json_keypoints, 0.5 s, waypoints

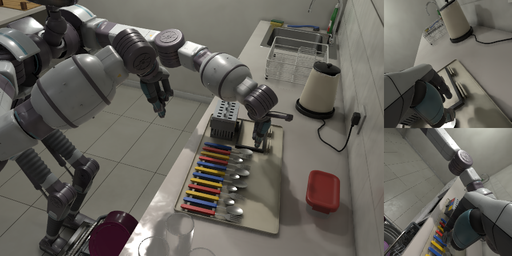R 673 -227 1171, 26 3 -97, -9 100 1, 0, tips 21 45 153, 25 65 155, 9 55 93. L 956 42 964, -1 0 -100, 6 -100 0, 25, tips 21 -36 153, 30 -81 155, 5 -81 155. Base. Camera 1009 -1040 1699, -23 80 -56, 94 32 7
{"right": {"points": [642.2, -231.1, 1287.0, 674.3, -237.2, 1171.1, 672.4, -217.2, 1171.2], "thumb": [21.2, 45.2, 153.3], "index": [24.9, 64.9, 155.1], "middle": [8.6, 54.5, 93.0]}, "left": {"points": [956.6, 41.5, 1083.9, 957.2, 19.2, 963.9, 954.7, 63.9, 963.9], "thumb": [21.0, -35.8, 153.1], "index": [29.6, -80.6, 154.7], "middle": [5.4, -81.2, 154.8]}, "base": [0.0, 0.0, 0.000]}

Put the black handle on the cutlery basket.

{"right": {"points": [638.8, -234.8, 1289.8, 671.7, -241.4, 1174.1, 669.8, -221.5, 1174.2], "thumb": [22.3, 51.1, 152.4], "index": [25.9, 61.3, 154.2], "middle": [8.6, 54.6, 89.0]}, "left": {"points": [956.9, 45.0, 1084.4, 958.3, 22.5, 964.4, 955.8, 67.4, 964.4], "thumb": [21.1, -35.6, 153.1], "index": [29.3, -80.8, 154.7]}, "base": [-0.2, 0.1, 0.000]}
